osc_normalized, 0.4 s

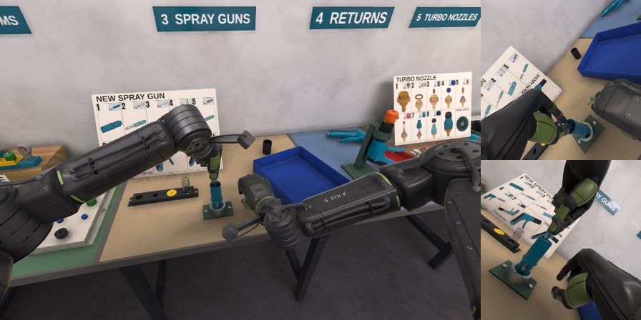R 534 -112 839, 57 7 -82, 81 11 57, 4, tips 15 33 124, 16 60 125, 6 44 74, -10 40 66, -21 40 59. L 546 -36 919, 1 1 -100, -96 29 -1, 0, tips 15 -37 125, 16 -54 126, 6 -44 68, -10 -41 60, -21 -40 55. Base. Head -11 35. Camera 109 -18 1281, 80 -16 -58, -20 -98 0

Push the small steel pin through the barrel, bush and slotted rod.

[0.000, 0.000, 0.000, 0.000, 0.000, 0.000, 0.92, 0.000, 0.000, 0.000, 0.000, 0.000, 0.000, 0.000, 0.000, 0.000, 0.000, 0.000, 0.000, 0.000, 0.000, 0.000, -0.001, 0.006, -0.002, -0.002, 0.003, 0.346, 1.00, 0.000, 0.000, 0.000, 0.000, 0.000, 0.000, 0.000, 0.000, 0.000, 0.000, 0.000, 0.000, 0.000, 0.000, 0.000, 0.000, 0.000, 0.000, 0.000, 0.000]
